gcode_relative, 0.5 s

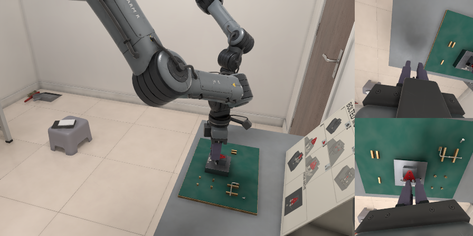R 358 -41 71, 0 0 -100, 21 -98 0, 13. L 362 202 122, 0 0 -100, 0 -100 0, 20. Base. Camera 380 -804 629, -18 85 -49, 97 22 3

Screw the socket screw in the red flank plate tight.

T1 G91 G1 X8.1 Y-7.2 Z0.0 A0.1 B0.1 C64.1 S12.8
